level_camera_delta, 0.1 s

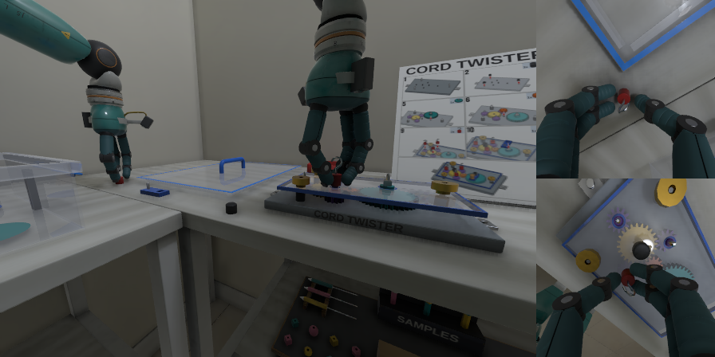R 94 49 267, 4 100 1, 90 -4 44, 9, tips 0 -14 146, 12 13 147, -12 12 147. L -346 80 433, 0 100 0, 40 0 -92, 22, tips 0 19 145, 12 -20 146, -12 -20 146. Base. Head 28 12. Camera 104, 0 21 98, 100 0 0

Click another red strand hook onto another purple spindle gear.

R500496500500500500496t500502499i500499500m500500499 L500504500500500500501t500501500i500500500m500501500 B500500500
